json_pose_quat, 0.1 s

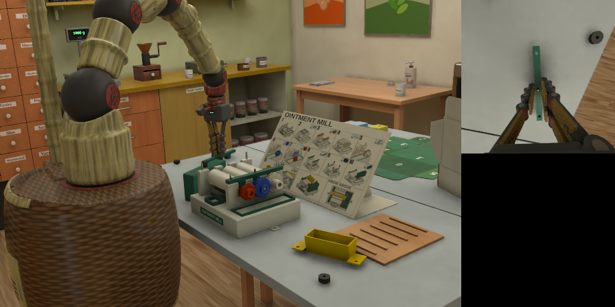R 561 441 751, -1 0 -100, -39 92 0, 13. Base. Camera -219 -1152 1254, 44 85 -28, 88 -47 -6
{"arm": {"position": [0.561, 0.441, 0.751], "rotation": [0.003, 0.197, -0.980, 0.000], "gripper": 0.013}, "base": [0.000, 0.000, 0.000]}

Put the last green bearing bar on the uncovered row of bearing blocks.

{"arm": {"position": [0.560, 0.440, 0.763], "gripper": 0.000}}
